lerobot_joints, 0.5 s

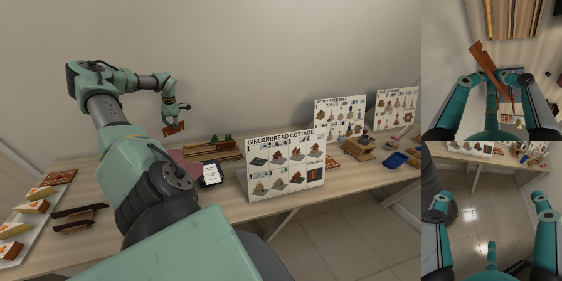R joints 74 130 -46 127 -56 79 -148, 234 -398 1253, 59 48 -65, 63 -78 0, 142, tips 0 -82 147, 71 41 147, -71 41 147. L joints 45 114 -68 85 -101 81 -129, 181 744 1009, -1 13 -99, 18 -98 -13, 2, tips 0 14 146, 4 -4 145, -6 -4 144. Torso joints 402. Base. Head 62 40. Camera 60 76 1447, 36 68 -64, 88 -47 0
{"right_j1.pos": 74.2, "right_j2.pos": 130.3, "right_j3.pos": -45.8, "right_j4.pos": 126.7, "right_j5.pos": -56.4, "right_j6.pos": 79.0, "right_j7.pos": -147.7, "right_grip.pos": 100, "right_thumb_x.pos": 0.0, "right_thumb_y.pos": -81.8, "right_thumb_z.pos": 146.7, "right_index_x.pos": 70.7, "right_index_y.pos": 40.8, "right_index_z.pos": 146.7, "right_middle_x.pos": -70.7, "right_middle_y.pos": 40.8, "right_middle_z.pos": 146.7, "left_j1.pos": 44.8, "left_j2.pos": 114.1, "left_j3.pos": -68.1, "left_j4.pos": 85.5, "left_j5.pos": -101.0, "left_j6.pos": 81.3, "left_j7.pos": -128.7, "left_grip.pos": 2, "left_thumb_x.pos": 0.0, "left_thumb_y.pos": 13.8, "left_thumb_z.pos": 145.8, "left_index_x.pos": 4.4, "left_index_y.pos": -4.3, "left_index_z.pos": 145.4, "left_middle_x.pos": -6.0, "left_middle_y.pos": -4.5, "left_middle_z.pos": 144.1, "t1.pos": 401.8, "forward.pos": 0.0, "left.pos": 0.0, "turn_left.pos": 0.0, "pan.pos": 62.1, "tilt.pos": 40.1}

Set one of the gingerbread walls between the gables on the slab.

{"right_j1.pos": 74.2, "right_j2.pos": 130.3, "right_j3.pos": -45.7, "right_j4.pos": 126.7, "right_j5.pos": -56.4, "right_j6.pos": 79.0, "right_j7.pos": -147.7, "right_grip.pos": 100, "right_thumb_x.pos": 0.0, "right_thumb_y.pos": -81.8, "right_thumb_z.pos": 146.7, "right_index_x.pos": 70.7, "right_index_y.pos": 40.8, "right_index_z.pos": 146.8, "right_middle_x.pos": -70.7, "right_middle_y.pos": 40.8, "right_middle_z.pos": 146.8, "left_j1.pos": 50.2, "left_j2.pos": 119.6, "left_j3.pos": -78.3, "left_j4.pos": 75.7, "left_j5.pos": -96.0, "left_j6.pos": 80.0, "left_j7.pos": -120.7, "left_grip.pos": 11, "left_thumb_x.pos": 0.0, "left_thumb_y.pos": -7.0, "left_thumb_z.pos": 133.8, "left_index_x.pos": -18.2, "left_index_y.pos": 11.6, "left_index_z.pos": 125.8, "left_middle_x.pos": 15.7, "left_middle_y.pos": 8.6, "left_middle_z.pos": 127.0, "t1.pos": 401.8, "forward.pos": 0.0, "left.pos": 0.0, "turn_left.pos": 0.0, "pan.pos": 62.0, "tilt.pos": 40.1}
